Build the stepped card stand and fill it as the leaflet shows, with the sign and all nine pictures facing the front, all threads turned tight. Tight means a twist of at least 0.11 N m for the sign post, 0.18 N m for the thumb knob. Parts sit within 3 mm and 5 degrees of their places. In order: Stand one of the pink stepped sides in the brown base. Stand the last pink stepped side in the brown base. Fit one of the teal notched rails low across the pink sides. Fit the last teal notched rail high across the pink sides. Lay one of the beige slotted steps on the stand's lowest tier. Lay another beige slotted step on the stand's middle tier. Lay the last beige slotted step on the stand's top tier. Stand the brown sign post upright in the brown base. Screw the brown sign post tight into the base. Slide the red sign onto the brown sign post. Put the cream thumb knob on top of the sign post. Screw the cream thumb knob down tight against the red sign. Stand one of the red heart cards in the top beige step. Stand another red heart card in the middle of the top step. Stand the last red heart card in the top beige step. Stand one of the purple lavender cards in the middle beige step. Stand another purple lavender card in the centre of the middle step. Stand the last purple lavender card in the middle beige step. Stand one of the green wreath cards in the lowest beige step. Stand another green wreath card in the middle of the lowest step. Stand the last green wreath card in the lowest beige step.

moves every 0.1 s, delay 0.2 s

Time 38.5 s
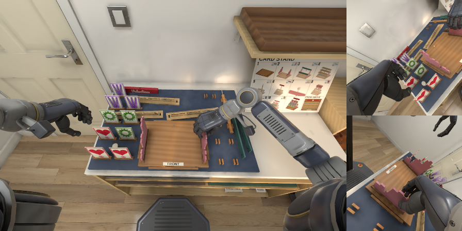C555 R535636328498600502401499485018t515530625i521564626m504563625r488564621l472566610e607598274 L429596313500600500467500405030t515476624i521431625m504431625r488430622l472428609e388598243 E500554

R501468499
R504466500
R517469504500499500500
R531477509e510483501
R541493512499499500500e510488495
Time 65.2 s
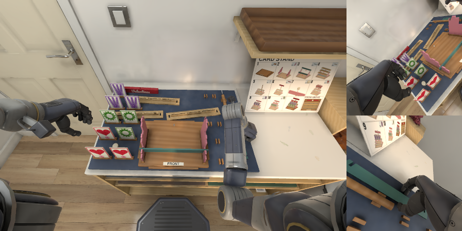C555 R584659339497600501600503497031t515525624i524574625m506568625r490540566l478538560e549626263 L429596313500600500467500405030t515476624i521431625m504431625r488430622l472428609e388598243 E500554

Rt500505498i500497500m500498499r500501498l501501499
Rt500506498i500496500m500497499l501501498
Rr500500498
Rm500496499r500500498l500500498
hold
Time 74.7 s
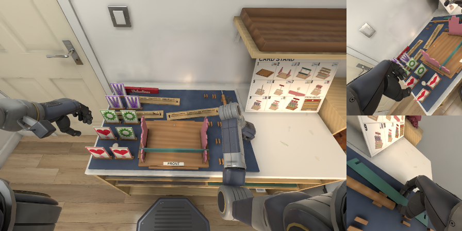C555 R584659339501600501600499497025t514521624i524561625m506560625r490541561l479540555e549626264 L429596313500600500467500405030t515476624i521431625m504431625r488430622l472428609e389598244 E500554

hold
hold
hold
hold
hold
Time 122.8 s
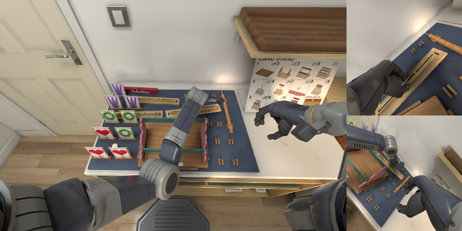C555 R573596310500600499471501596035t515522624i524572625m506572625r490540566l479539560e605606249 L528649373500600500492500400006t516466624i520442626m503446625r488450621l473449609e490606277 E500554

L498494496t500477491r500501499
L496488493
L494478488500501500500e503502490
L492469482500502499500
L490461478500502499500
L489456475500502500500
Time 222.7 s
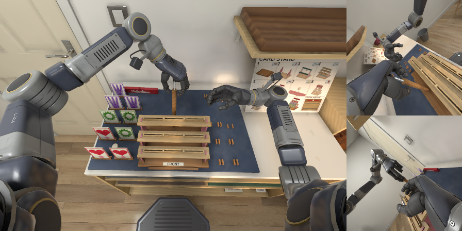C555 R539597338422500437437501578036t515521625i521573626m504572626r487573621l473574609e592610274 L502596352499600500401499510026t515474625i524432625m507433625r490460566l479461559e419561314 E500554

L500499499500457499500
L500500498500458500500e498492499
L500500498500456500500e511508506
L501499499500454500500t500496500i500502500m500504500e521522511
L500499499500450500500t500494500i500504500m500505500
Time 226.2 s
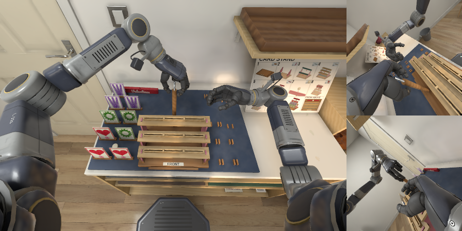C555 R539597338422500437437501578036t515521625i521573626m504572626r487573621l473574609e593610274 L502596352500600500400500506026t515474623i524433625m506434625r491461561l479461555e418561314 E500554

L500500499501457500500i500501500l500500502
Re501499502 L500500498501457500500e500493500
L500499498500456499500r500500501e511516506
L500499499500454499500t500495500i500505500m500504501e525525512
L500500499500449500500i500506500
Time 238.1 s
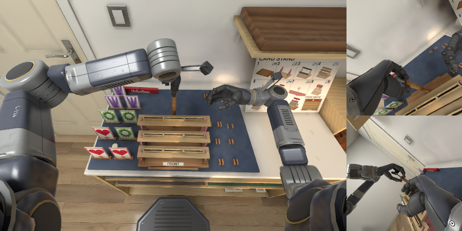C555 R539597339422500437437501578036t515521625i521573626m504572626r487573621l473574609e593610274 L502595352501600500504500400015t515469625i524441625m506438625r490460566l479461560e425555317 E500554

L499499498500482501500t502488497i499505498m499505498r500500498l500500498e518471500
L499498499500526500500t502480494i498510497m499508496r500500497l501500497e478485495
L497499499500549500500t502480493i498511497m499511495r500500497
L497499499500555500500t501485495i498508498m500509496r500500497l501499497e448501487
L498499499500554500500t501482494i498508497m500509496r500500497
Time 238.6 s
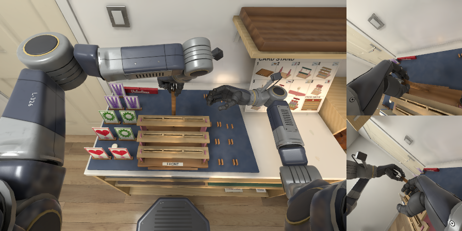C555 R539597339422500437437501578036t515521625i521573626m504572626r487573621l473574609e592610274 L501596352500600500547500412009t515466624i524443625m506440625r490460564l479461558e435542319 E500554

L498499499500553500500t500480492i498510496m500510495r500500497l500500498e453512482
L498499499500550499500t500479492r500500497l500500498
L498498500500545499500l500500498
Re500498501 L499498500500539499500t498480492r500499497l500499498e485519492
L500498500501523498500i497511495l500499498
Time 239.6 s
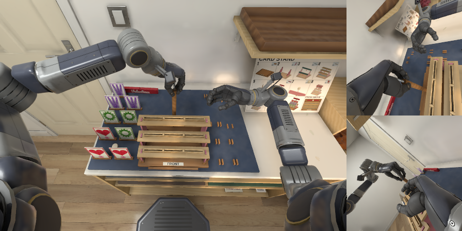C555 R539597339422500437437501578036t515521625i521573626m504572626r487573621l473574609e593610274 L502596352500600500423500436007t520464624i524443625m506441625r490458557l478459551e407551309 E500554

L499498500500512500500
L499498500500529500500
L499498500500539500500t491481492i498510496r500499499
L499498501500544500500e519517510
L499499501500547500500t489482492i498507497
L498499502500550500500i499504499m500511495
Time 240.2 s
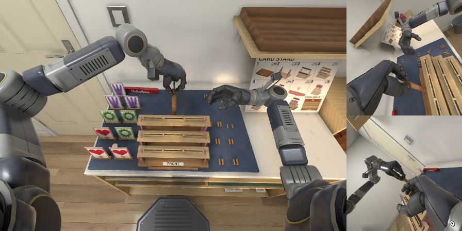C555 R539597339422500437437501578036t515521625i521573626m504572626r487573621l473574609e593610274 L502596352500600500403500475005t520463624i524447624m506441625r490457556l478459551e409558310 E500554

L499499502500554499500t488483493i499501500e547496520
L500499501500555499500t489486494i499503499
L501498501500555500500t500483493i499505498
L503498500500539500500t501483493m499509496
L504498499499517499500i499506498
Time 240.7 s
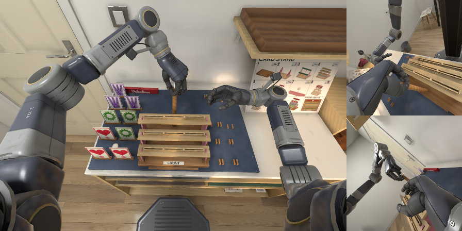C555 R539597339422500437437501578036t515521625i521573626m504572626r487573621l473574609e593610274 L501596352500600500425500566000t517459622i522449623m506443624r490457556l478459551e429560318 E500554

hold
hold
Lt498486494i498509497
Lt497491496i499505498m500503499r500500501l500500501
Lt496504500i500495500m501494501r500501504
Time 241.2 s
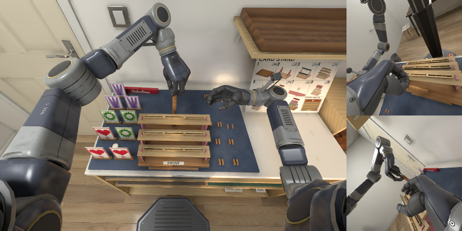C555 R539597339422500437437501578036t515521625i521573626m504572626r487573621l473574609e593610274 L501596352501600499444501583000t520456622i523447625m505446623r490457556l478459551e441557321 E500554

Lt495517502i501486501m501486502r500502508l500501505
Lt495521503i500488501m501485502r500501505l501502507
Lt492522503i500489501
Lt496511501r500500502l501501503
Lt499502500i500497500
Lt500498500r500500502l500500501
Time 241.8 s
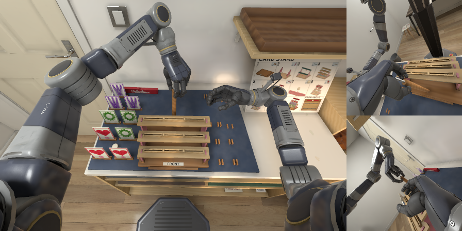C555 R539598339422500437437501578036t515521625i521573626m504572626r487573621l473574609e593610274 L502596352501600499444501583029t516476625i524433626m506431625r490459563l479461558e441557320 E500554

L498499498r500500502
hold
Lt500499500r500501501
Rt500502500i500498500m500498500r500499500l500499500
R497500500r500498500l500498500
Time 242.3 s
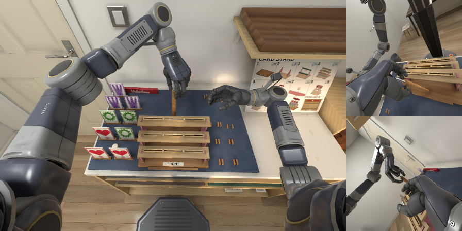C555 R539597338422500437437501578036t515521625i521573626m504572626r487573621l473574609e593610274 L502596352501600499444501583033t515477625i524430626m506430625r490459566l478461560e441557320 E500554

R492501503
R485503508500502500500
R478505512
R473507521500503500500
R471509530500504500500
R469510532500504500500
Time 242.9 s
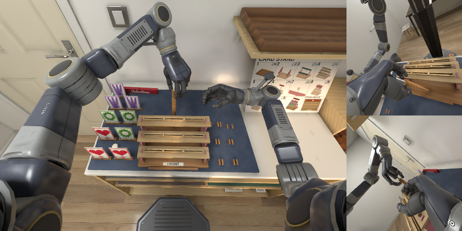C555 R533599342421500438438501579032t515523625i521571626m504570625r487571621l473573609e590610276 L502596352500600499444501583032t515477625i524430626m506430625r490460566l478461560e441557320 E500554

R465509529500504500500
R463507516501504500500e487499513 L499495498
R463504501501504500500e491506500 L499489498e502491501
R468501490 L500480498501500500500
R474500485 L500472498
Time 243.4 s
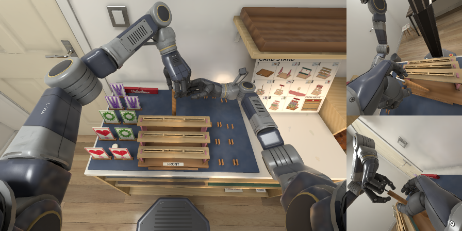C555 R516604357417500443443500583032t515523625i521571626m504570625r487571621l473573609e583607287 L502595352500600499444501583032t515477625i524430626m506430625r490460566l478461560e441556320 E500554

R482499487 L499470498500497500500
R488499491t500502500i500497500m500498500r500499500l500499500 L498471500499493500500
R493500495t500505500i500494500m500495500r500495500l500495500 L496474503499488500500
Rt500505500i500493500m500495500 L492478506499484500500t500501500i500499500m500499500
Rt500505500i500493500m500495500r500495500l500495500 L487481510500482499500e484490498
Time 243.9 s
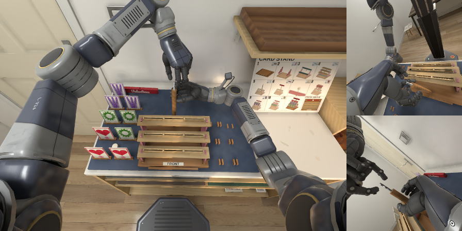C555 R503604353416500445445500584031t515524625i521570626m504570625r487571621l473572609e580612283 L502581352500600500440501580032t515477625i524430626m506430625r490460566l478461560e441549320 E500554

Rt500505500i500493500m500495500r500495500l500495500 L483485514500482499500
Rt500505500i500493500m500494500r500495500l500495500 L480490517499481499500
Rt500505500i500498499m500494500r500495500l500495500 L479494520499481499500
Rt500502499i499495498m500499499r500493500l500492500 L477499522500482499500
R500499498t501515494i499489496m500496497r500498499l500493500 L476504523500482499500
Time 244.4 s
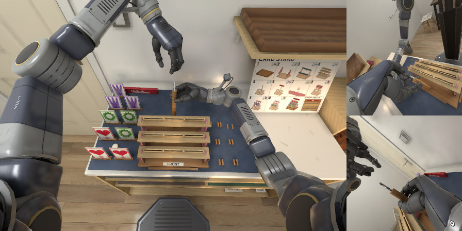C555 R502605352416500445445500584015t515531625i521561627m504562626r487563622l472564609e580612283 L494572359502600498417503556034t515478625i524429626m507429625r490460566l478461560e433546319 E500554

Rt503527489i499483494m500493496r501496498 L476510524500481499500
Rt504533485i499480492m500491496r501494498 L477514525500482499500e490503497
Rr501496499l501498499 L483511517500488500500e495501498
L493504506501495500500
Rr500495498 L500500499501499500500
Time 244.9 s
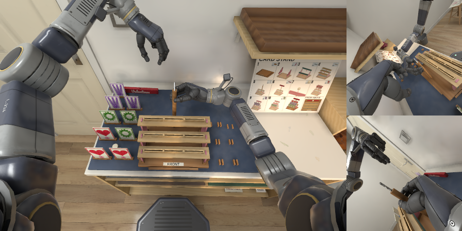C555 R502605352416500445445500584010t516534624i522559626m504560625r487560622l472556610e580612283 L482576373505600498403505524034t515478625i524429626m507429625r490460566l478461560e426547317 E500554

Rr500495498
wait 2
L501500498
L502500498
L502499498
hold
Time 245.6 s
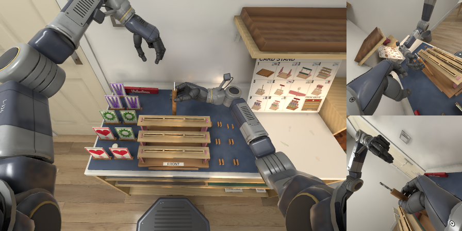C555 R502605352416500445445500584010t516534624i522558626m504560625r487560622l472556609e580612283 L480577375505600499402505519034t515478625i524429626m507429625r490460566l478461560e424547316 E500554

L501499498
hold
L498503501500497500500
L488513512500490500500
L479522522500484499500
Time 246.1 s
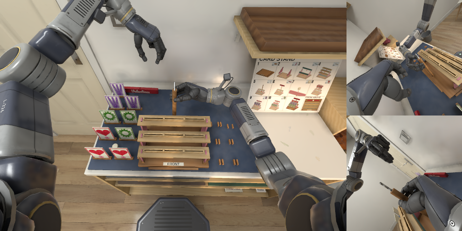C555 R502605352416500445445500584010t516534624i522558626m504560625r487560622l472556609e580612283 L480577375505600499402505519034t515478625i524429626m507429625r490460566l478461560e425547316 E500554

L477527525500482499500
L479530524500481499500
L481531523501481499500
L481532521501481499500
L483532519501482499500e494514496
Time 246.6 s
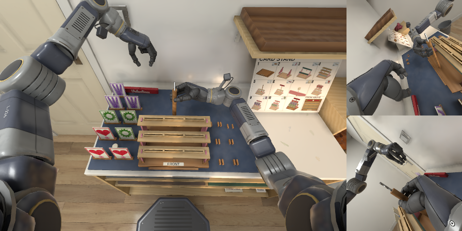C555 R502605352416500445445500584010t516534624i522558626m504560625r487560622l472556609e580612283 L470591388506600500401506487034t515478625i524429626m507429625r490460566l478461560e421553315 E500554

L485532518501482499500
L487531516501481499500
L488530514501481500500
L489528513501482500500
L491527512502482499500
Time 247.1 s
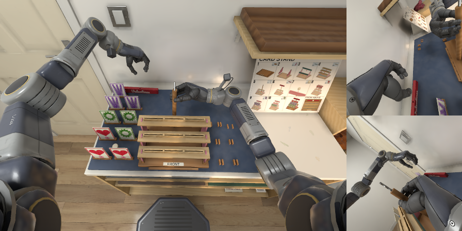C555 R502605352416500445445500584010t516534624i522558626m504560625r487560622l472556609e580612283 L461609399508600503412508454034t515478625i524429626m507429625r490460566l478461560e417562313 E500554

Rt503531486r501494498l499499500 L492526511502481499500
L492524510501481500500e497509495
L492523509501481500500e499507499
L494523509501482499500e502509498
L494522508502482500500e502507499
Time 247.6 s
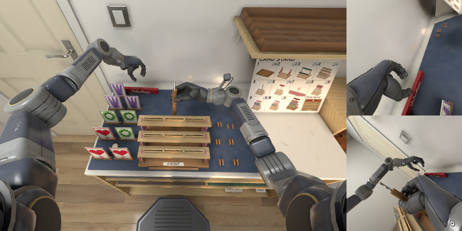C555 R502605352416500445445500584010t516534624i522558626m504560625r488560622l472556609e580612283 L455624406507600507434510426034t515478625i524429626m507429625r490460566l478461560e414570310 E500554

L495521507502481500500
L495520506501481500500
L496519506501482500500
L497519505502482500500
L498519504502482500500
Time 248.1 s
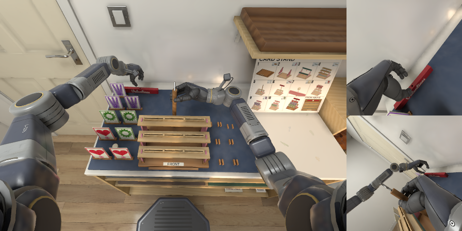C555 R502605352416500445445500584010t516534624i522558626m504560625r488560622l472556609e580612283 L452637412505599511464512407034t515478625i524429626m507429625r490460566l478461560e415573309 E500554

L499516503501483500500
L500513502501487500500e514498507
L501511500501492500500
Rm501493497l500498499 L501509500
hold
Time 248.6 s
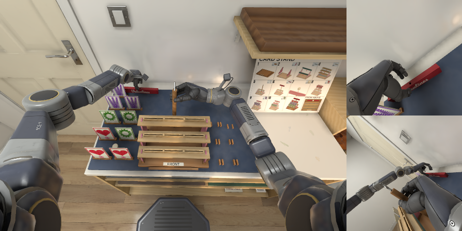C555 R502605352416500445445500584010t516534624i522558626m504560625r488560622l472556609e580612283 L450646414501599514491514401034t515478625i524429626m507429625r490460566l478461560e419573312 E500554

L500500498
hold
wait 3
L502498498
hold
hold
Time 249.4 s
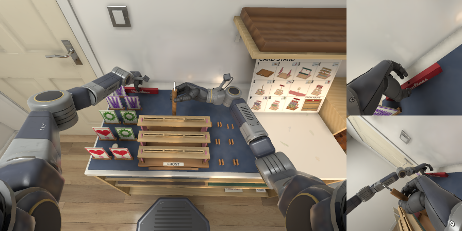C555 R502605352416500445445500584010t516534624i522558626m504560625r488560622l472556609e580612283 L450649414501599514493514401034t515478625i524429626m507429625r490460566l478461560e421574312 E500554

Rr501494497l501498500
hold
R501499499499501499500
R502499498499506499500
R502500497500513500500
R503500496500517500500
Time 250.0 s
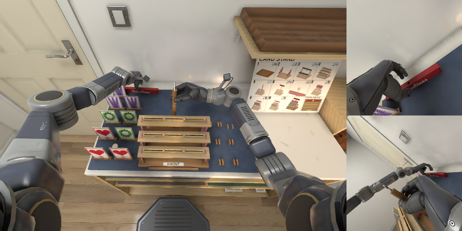C555 R502605352415500447447500585010t516534624i522558626m504560625r488560621l472556609e580612283 L451648415501599514493514401034t515478625i524429626m507429625r490460566l478461560e421574312 E500554

R503500496499519500500
R503500496499519500500
R504499496499518500500e488514467
R504499497499513500500t503529487m500494498l501496499e492509477
hold
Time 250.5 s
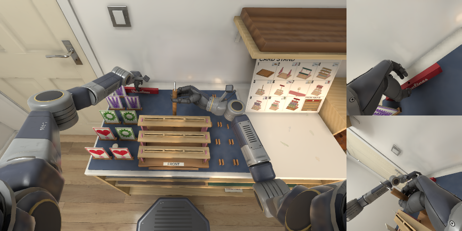C555 R502605352403501476476500597008t515535624i522558626m505559625r488561621l472557610e577621265 L451648415501599514493514401034t515478625i524429626m507429625r490460566l478461560e422574312 E500554

hold
Rt503525490i498484494r500495498 L501501498
R504499499500501501500t501512496i499493498m500498499r500498499l501498499 L501506499
Rt500499500i500501500m500501500r500501500l500501500 L501512500
Rt500499500i500502500m500502500r500502500l500502500 L501515500t500494500i500505500m500505500
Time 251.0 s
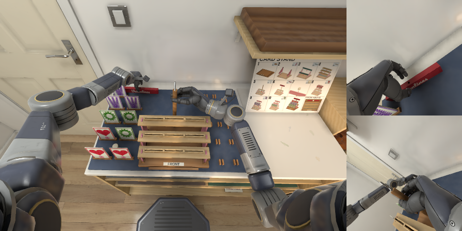C555 R502605352401501484484500599008t515535624i522558626m504559625r488561621l472558610e574624259 L450649415501599514493514401034t515478625i524429626m507429625r490460566l478461560e422574312 E500554

Rt500497500i500502500m500503500r500503500l500503500 L502513500i500506500
R503499499499500500500t500497499i500503499m500503499r500503500l500504500 L501509499t500494500i500506500m500506500
Rt500491500i500510499m500509499r500509500l500513500 L501503498500499500500t500494500i500506500m500506500
Rt500491501i500511499m500508500r500507500 L500500498t500495500i500506500m500506500
Rt500494501i499507500r500504500l500507499 Lt500495500i500506500m500506500
